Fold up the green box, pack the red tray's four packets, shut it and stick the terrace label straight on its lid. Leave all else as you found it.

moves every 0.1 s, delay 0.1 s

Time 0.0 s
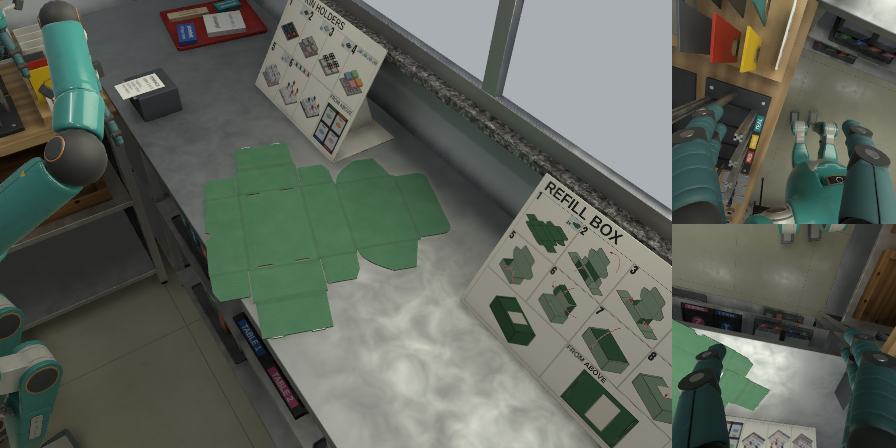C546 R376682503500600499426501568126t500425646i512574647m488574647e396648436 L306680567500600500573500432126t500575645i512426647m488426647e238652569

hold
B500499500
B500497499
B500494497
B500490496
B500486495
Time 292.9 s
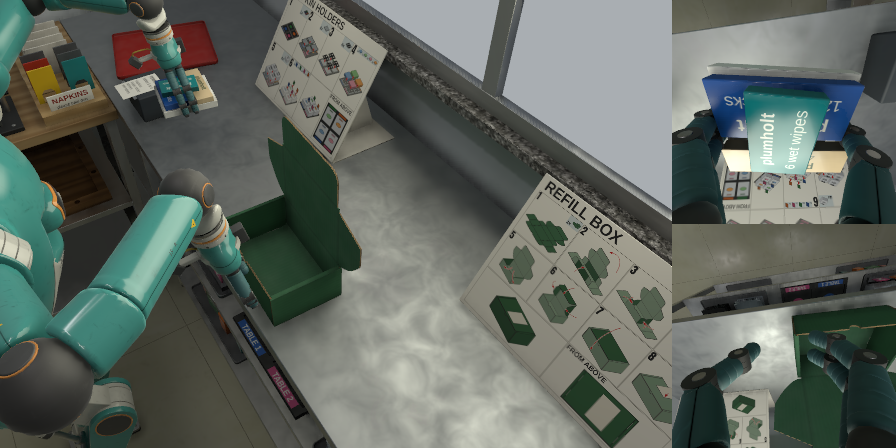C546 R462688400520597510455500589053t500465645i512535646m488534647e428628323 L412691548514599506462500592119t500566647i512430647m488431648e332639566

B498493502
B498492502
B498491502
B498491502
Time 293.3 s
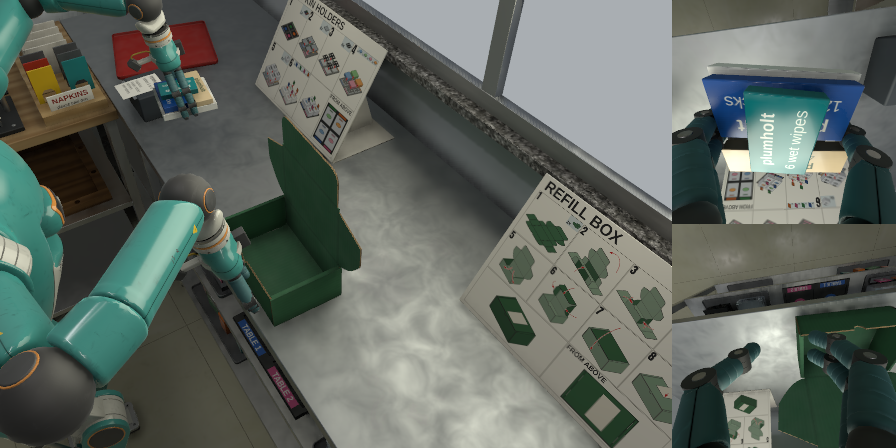C546 R463688397520597511455500589053t500465645i512535646m488534647e429628320 L412691545514599506461500592119t500566647i512430647m488431648e332639563

B498490502
B497490502
B497490502
B498490502
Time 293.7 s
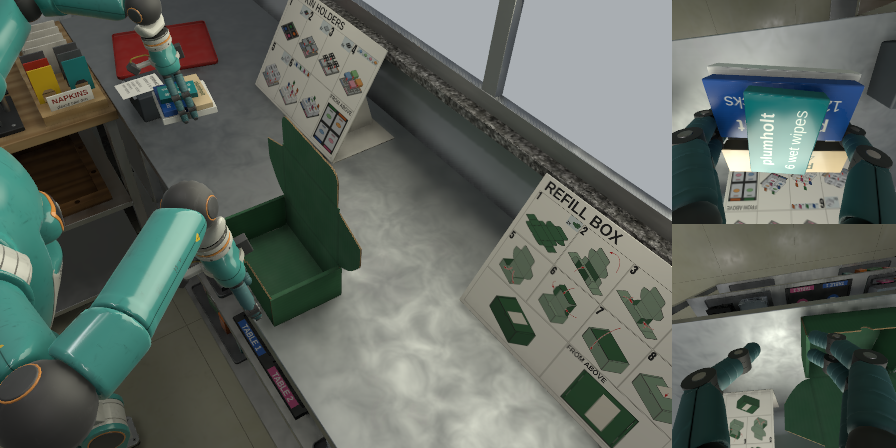C546 R464688394520597511454500589053t500465645i512535646m488534647e430628317 L412691541514599506461500592119t500566647i512430647m488431648e332639559

B498491502
B498492502
B498493502
B499494502
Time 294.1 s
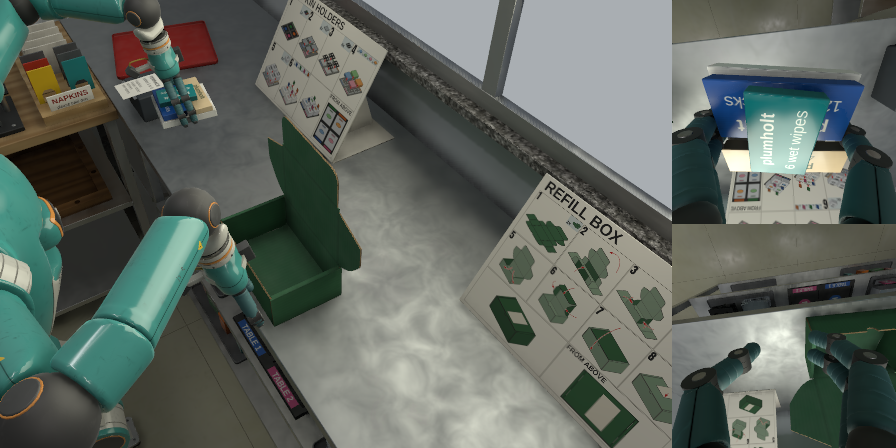C546 R465688391520597511454500589053t500465645i512535646m488534647e432628313 L412691538514599506460500592119t500566647i512430647m488431648e332639555

B499495501
hold
hold
B500499501
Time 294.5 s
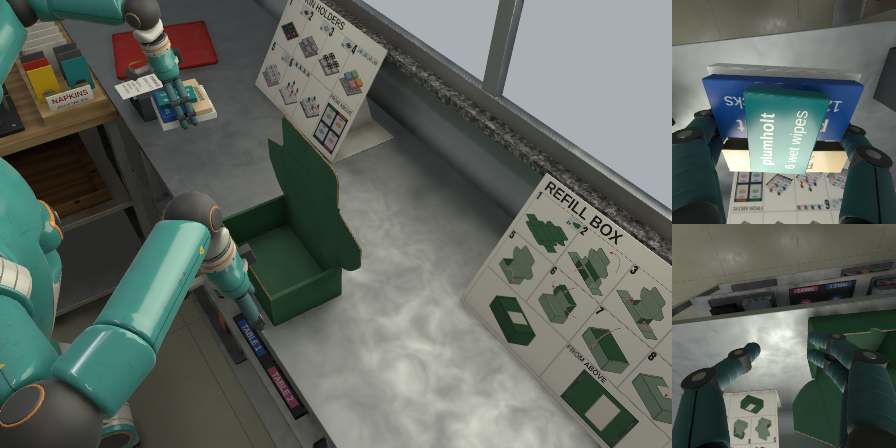C546 R466688389520597511453499589053t500465645i512535646m488534647e433628312 L412691536514599506460500592119t500566647i512430647m488431648e332639553

B499498501
B499496501
B499495501
B499494501
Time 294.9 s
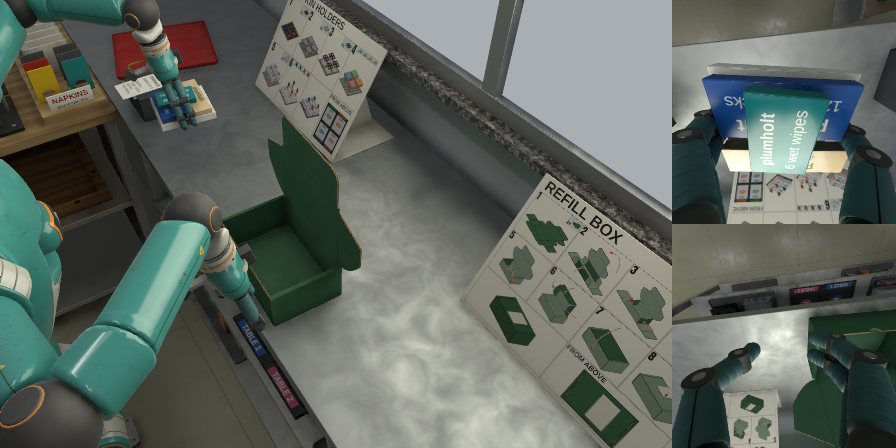C546 R466688389520597511453500588053t500465645i512535646m488534647e433628311 L412691535514599506460500592119t500566647i512430647m488431648e332639552

B498493501
B498491502
B498490502
Li500509503m500516504 B498490502
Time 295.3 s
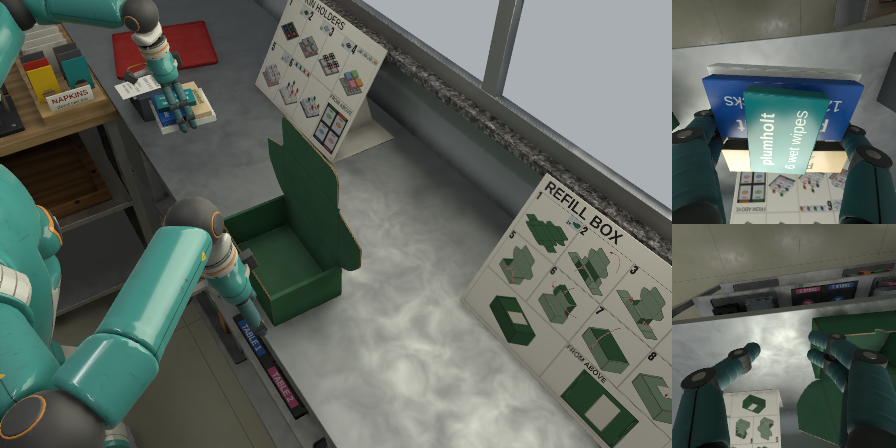C546 R467688386520597511453500588053t500465645i512535646m488534647e434628308 L412691533514599506459500591119t500566647i512430647m488431648e332639549

B497490502
B497490503
B498491503
B498491502
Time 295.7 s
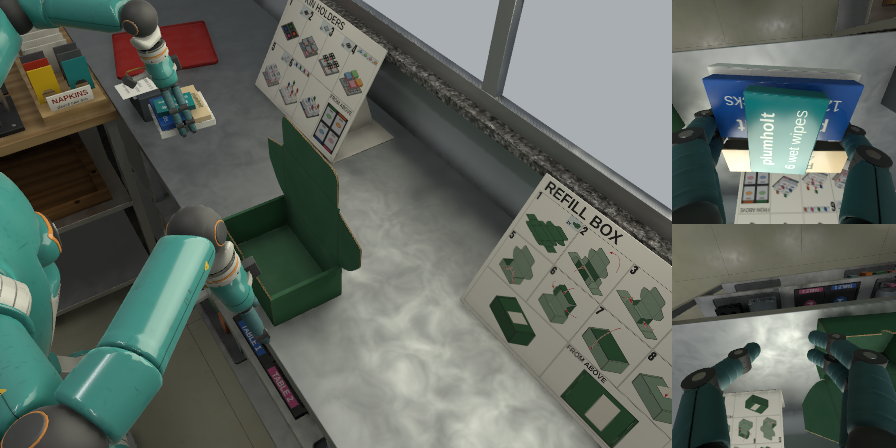C546 R468688382520597511452500588053t500465645i512535646m488534647e436628305 L412691529514599506459500591119t500566647i512430647m488431648e332639545

B498491502
B498492502
B498494501
B499495501
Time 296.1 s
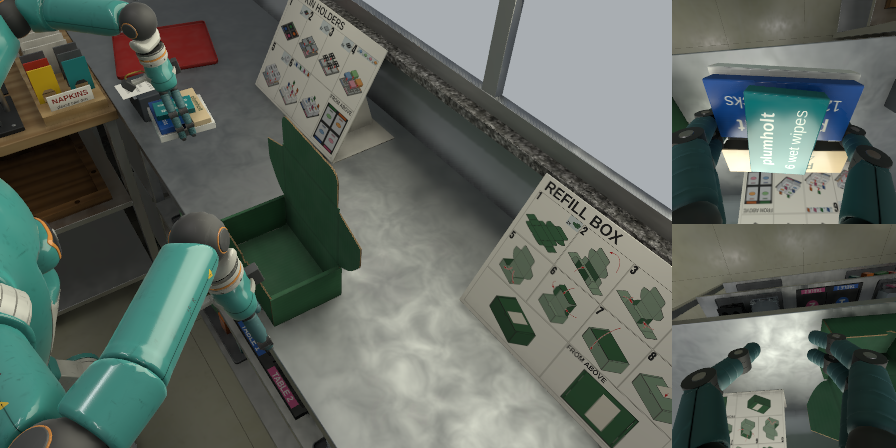C546 R469688380519597511452499588053t500465645i512535646m488534647e438628302 L413691526514599506458500591119t500566647i512430647m488431648e332639541

B499496501
hold
hold
B500499500
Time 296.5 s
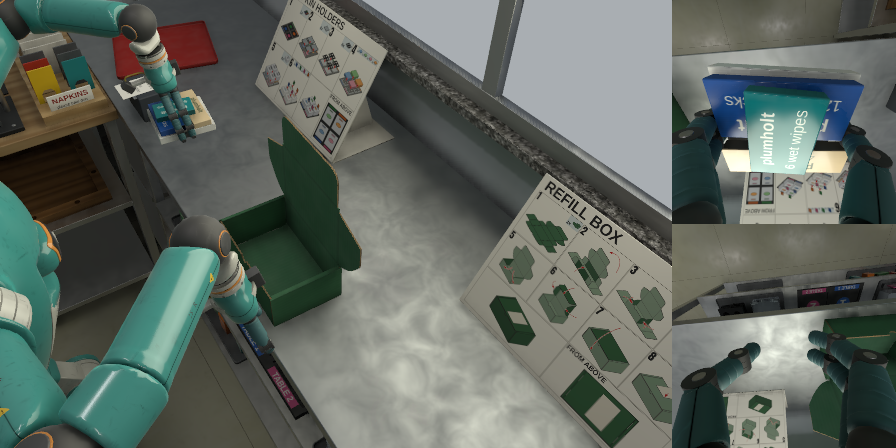C546 R470688378519597511452499587053t500465645i512535646m488534647e439628300 L413691524514599506458500591119t500566647i512430647m488431648e332639539

B500497501
B499496501
B498494501
B498493501
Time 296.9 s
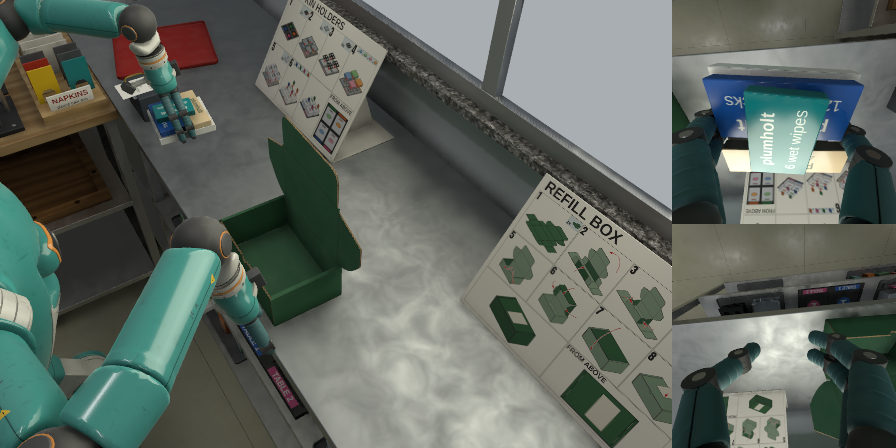C546 R470688378519597511451500587053t500465645i512535646m488534647e439628299 L413691523514599506458500591119t500566647i512430647m488431648e333639538

B498492502
B498491502
B498490502
B498490502
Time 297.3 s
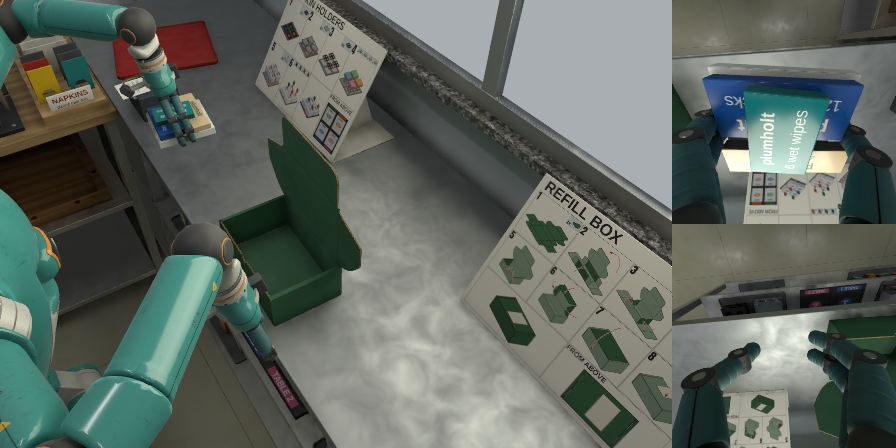C546 R471688375519597511451500587053t500465645i512535646m488534647e440628297 L413691520514599506457500590119t500566647i512430647m488431648e333639535

B498490503
B497490503
B497490502
B498491501
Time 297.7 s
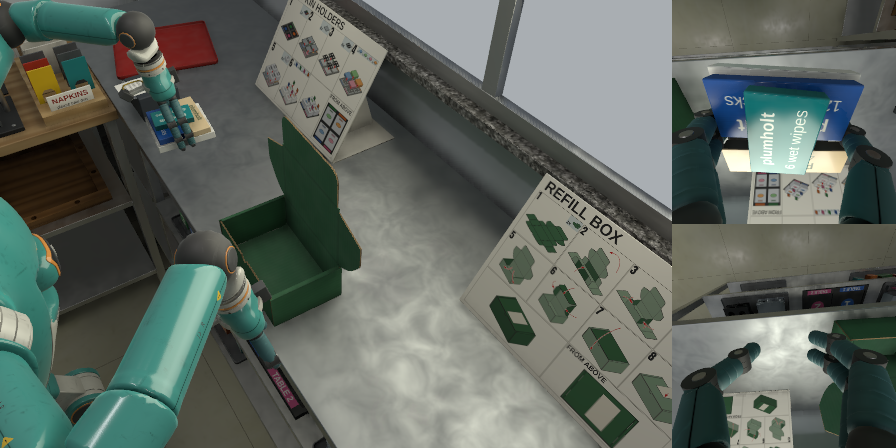C546 R473688372519597512450500587053t500465645i512535646m488534647e442628293 L414691517514599506457500590119t500566647i512430647m488431648e333639531

B499492502
B499494502
B498495501
B499496501
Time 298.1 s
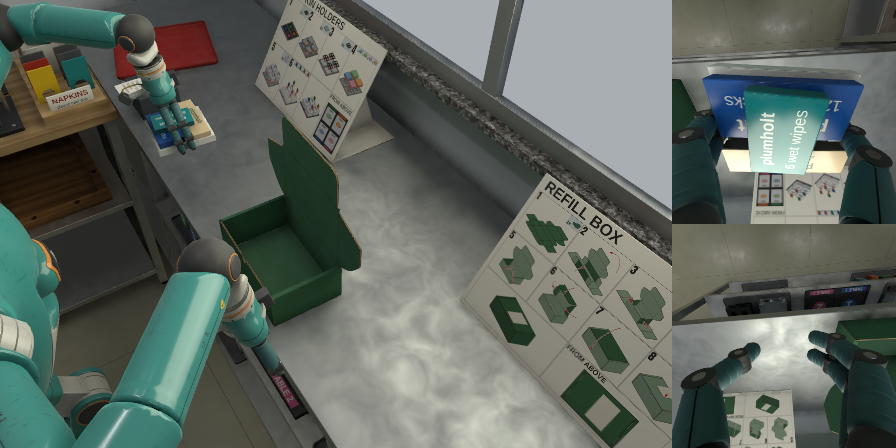C546 R474688369519597512450499586053t500465645i512535646m488534647e444628290 L414691514513599507456500590119t500566647i512430647m488431648e333639527

B499497501
hold
B500499500
B500498500
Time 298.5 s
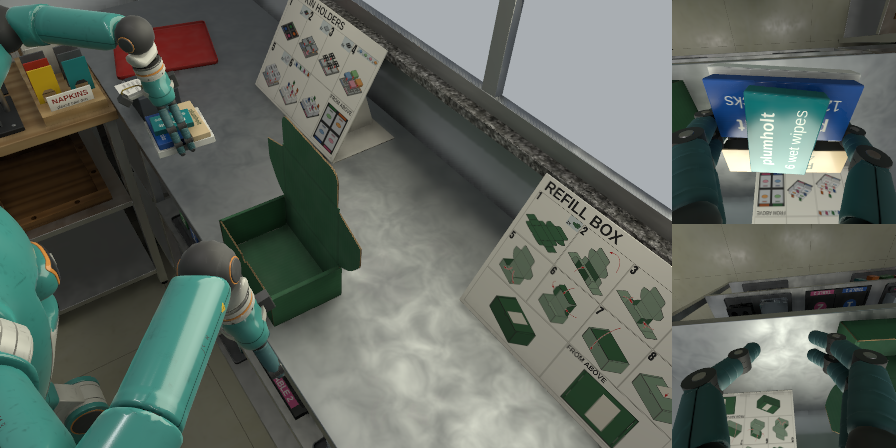C546 R474688368519597512450499586053t500465645i512535646m488534647e444628289 L414691513513599507456500590119t500566647i512430647m488431648e333639526

B499496501
B498494501
B498493501
B498492502
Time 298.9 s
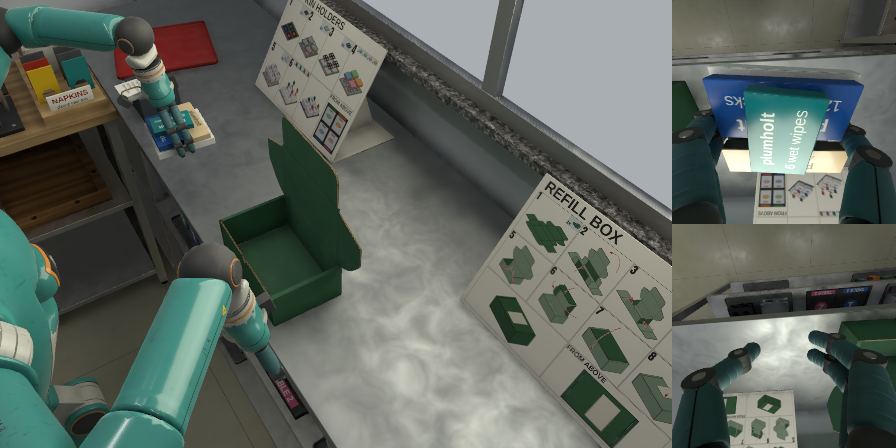C546 R474688367519597512449500586053t500465645i512535646m488534647e445628288 L414691511513599507456500590119t500566647i512430647m488431648e333639524

Li500508502m500517504 B498491502
B498491502
B498490502
B498490503
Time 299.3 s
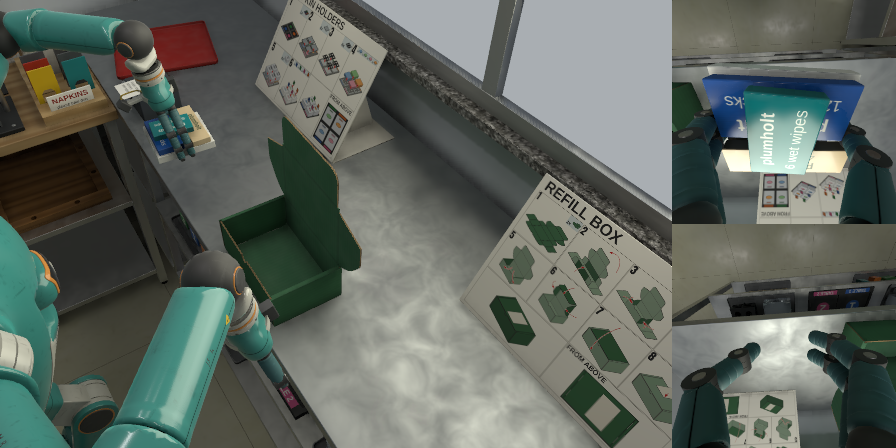C546 R476688364519597512449500586053t500465645i512535646m488534647e447628285 L415691508513599507455500590119t500566647i512430647m488431648e334639521

B498490503
B498491502
B498491502
B498492502
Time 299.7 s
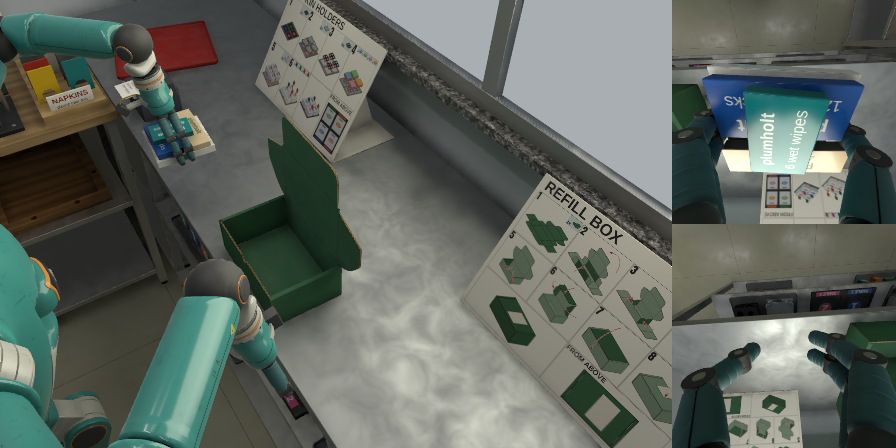C546 R477688361519597512448500586053t500465645i512535646m488534647e449628281 L415691504513599507455500589119t500566647i512430647m488431648e334639517

B498493501
B498495501
B499496501
hold
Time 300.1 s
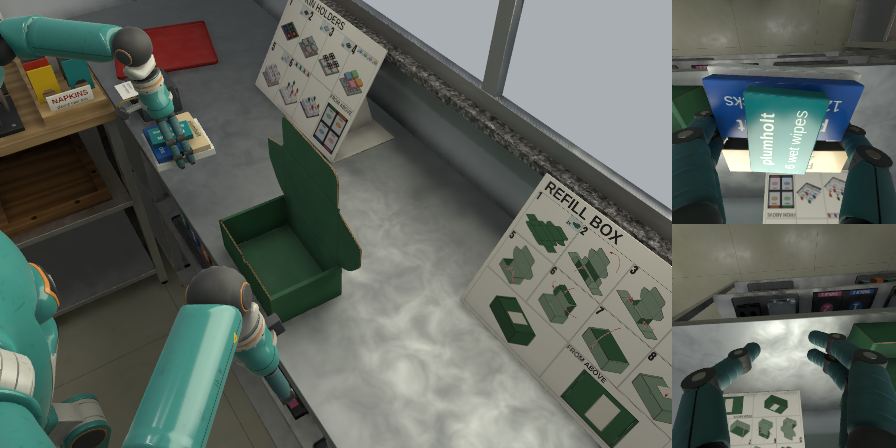C546 R478688358519597512448499585053t500465645i512535646m488534647e450628279 L415691502513599507454500589119t500566647i512430647m488431648e334639513

B500498500
B499496501
B498492502
B497489502
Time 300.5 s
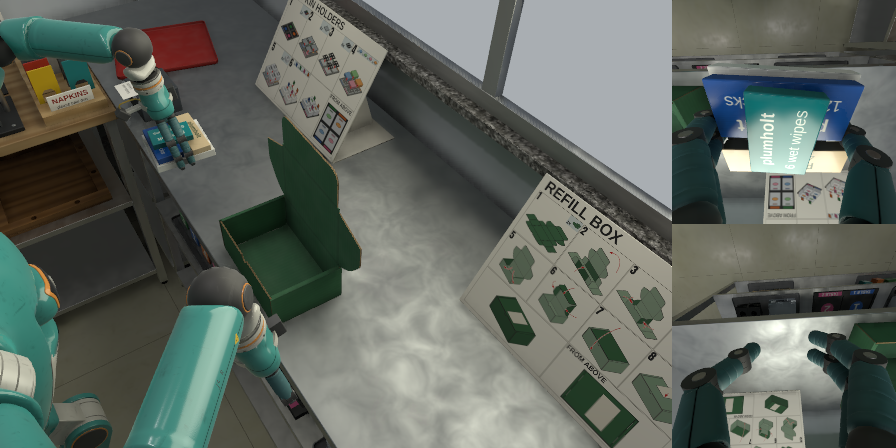C546 R479688358519597512448500585053t500465645i512535646m488534647e451628278 L416691501513599507454500589119t500566647i512430647m488431648e335639512

B497489502
B498491502
hold
hold
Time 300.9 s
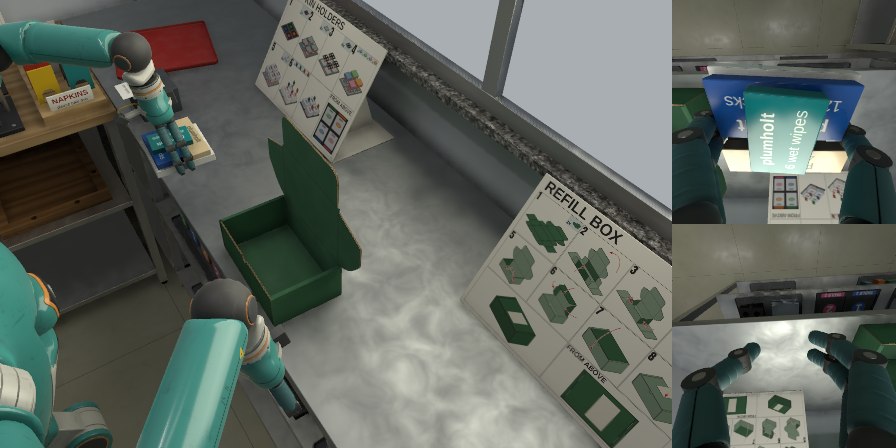C546 R480688354519597512447499585053t500465645i512535646m488534647e453628274 L416691497513599507454500589119t500566647i512430647m488431648e335639508

hold
hold
hold
hold
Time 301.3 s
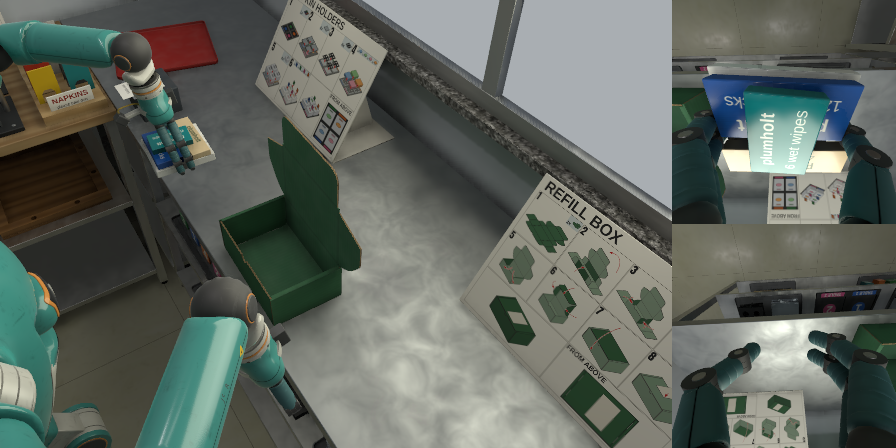C546 R480688354519597512447500585053t500465645i512535646m488534647e453628274 L416691497513599507454500589119t500566647i512430647m488431648e335639508

hold
hold
L506501493
L513502484
L523505473500499500500
